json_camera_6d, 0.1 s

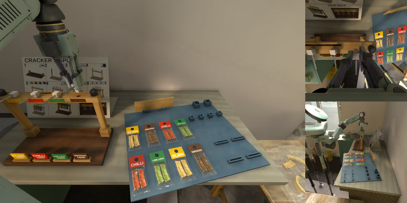R -264 -65 439, 1 80 60, 100 0 -1, 18. Base. Head -20 36. Camera 493, 0 -81 -59
{"arm": {"position": [-0.264, -0.065, 0.439], "rotation": [0.003, -0.601, 0.799, 1.000, -0.003, -0.007], "gripper": 0.018}, "base": [0.000, 0.000, 0.000], "head": [-0.349, 0.628]}

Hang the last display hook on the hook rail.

{"arm": {"position": [-0.266, -0.059, 0.443], "rotation": [0.003, -0.594, 0.805, 1.000, 0.004, -0.001], "gripper": 0.008}, "base": [0.000, 0.000, 0.000], "head": [-0.352, 0.628]}
